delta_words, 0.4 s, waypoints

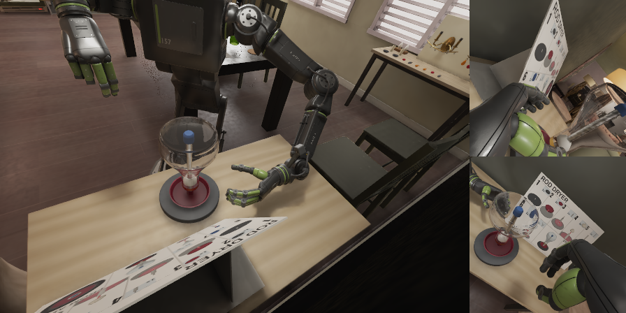R -260 291 470, -1 100 0, 54 1 -84, 19, tips 15 30 124, 24 64 125, 6 64 125, -10 40 66, -21 39 59. L 62 485 382, -99 -2 12, 12 -1 99, 75, tips 15 -2 124, 21 -92 125, 4 -92 125, -13 -92 122, -27 -91 108. Base. Camera 1379, 10 71 70, 99 -13 0

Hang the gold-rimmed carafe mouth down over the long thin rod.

done
